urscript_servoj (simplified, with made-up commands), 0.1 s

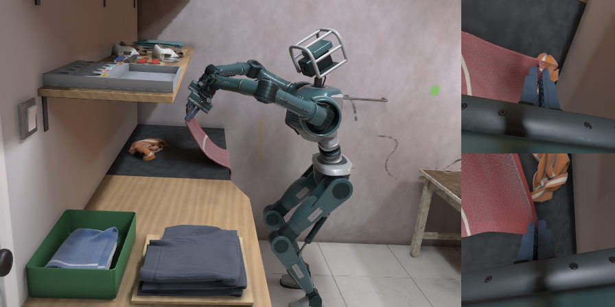R joints 116 21 -110 73 -89 67 -38, 648 -111 1047, 53 1 -85, 85 1 53, 3. L joints 115 24 -109 78 87 -67 -34, 637 122 1036, 54 1 -84, 84 1 54, 5. Torso joints 326. Base. Camera 532 2085 1516, -5 -95 -31, -100 3 6
right: servoj([2.0211, 0.3607, -1.9158, 1.2674, -1.5540, 1.1693, -0.6632])
right: rq_move(248)
left: servoj([2.0092, 0.4191, -1.9060, 1.3645, 1.5233, -1.1713, -0.5888])
left: rq_move(244)
set_torso([0.326])
set_base([0.000, 0.000, 0.0000])

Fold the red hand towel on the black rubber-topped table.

right: servoj([1.9476, 0.3180, -1.9319, 1.1706, -1.5983, 1.0939, -0.6875])
right: rq_move(255)
left: servoj([1.9412, 0.3816, -1.9229, 1.2673, 1.4872, -1.0985, -0.6193])
left: rq_move(239)
